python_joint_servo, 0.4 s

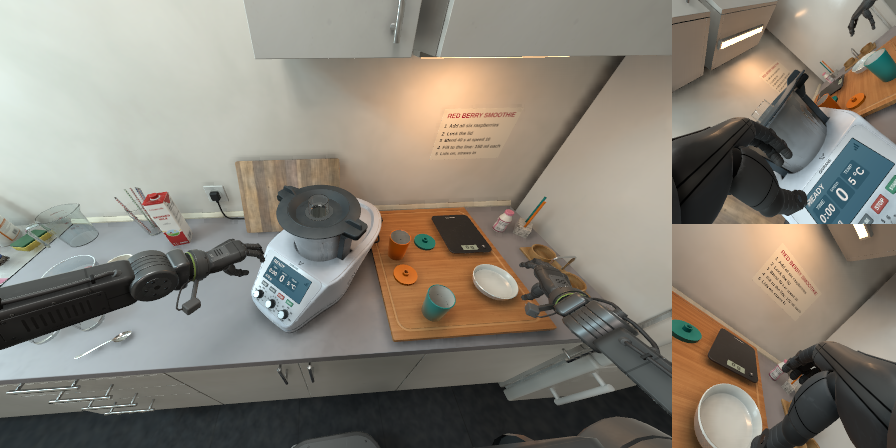R joints -49 55 33 110 7 -25 61, 405 -555 189, 43 -18 -88, 81 -35 47, 73, tips 12 -4 104, 18 82 106, 3 82 106, -11 83 102, -23 81 89. L joints 88 68 -112 117 77 -7 -5, 496 156 255, 32 -30 -90, -49 76 -43, 36, tips 13 -15 105, 20 -63 106, 5 -63 105, -8 -34 56, -18 -33 50. Torso joints 947. Base. Head -7 43. Camera 134 -10 712, 72 -9 -68, -12 -99 0
right.servo_j([-0.861, 0.959, 0.575, 1.918, 0.126, -0.437, 1.069])
right.gripper.move(0.073)
right.move_thumb(0.012, -0.004, 0.104)
right.move_index(0.018, 0.082, 0.106)
right.move_middle(0.003, 0.082, 0.106)
right.move_ring(-0.011, 0.083, 0.102)
right.move_little(-0.023, 0.081, 0.089)
left.servo_j([1.538, 1.184, -1.952, 2.047, 1.336, -0.120, -0.090])
left.gripper.move(0.036)
left.move_thumb(0.013, -0.015, 0.105)
left.move_index(0.020, -0.063, 0.106)
left.move_middle(0.005, -0.063, 0.105)
left.move_ring(-0.008, -0.034, 0.056)
left.move_little(-0.018, -0.033, 0.050)
torso.move(0.947)
base.move(0.000, 0.000, 0.000)
head.move(-0.121, 0.751)

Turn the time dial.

right.servo_j([-0.878, 0.969, 0.588, 1.925, 0.125, -0.441, 1.084])
right.move_index(0.018, 0.083, 0.106)
right.move_little(-0.023, 0.083, 0.089)
left.servo_j([0.781, 1.270, -1.249, 1.952, 2.357, -0.219, -1.383])
left.gripper.move(0.035)
left.move_thumb(0.013, -0.014, 0.104)
left.move_index(0.020, -0.063, 0.105)
left.move_middle(0.005, -0.063, 0.104)
left.move_little(-0.018, -0.033, 0.051)
torso.move(0.943)
base.move(0.000, 0.000, 0.001)
head.move(-0.119, 0.751)
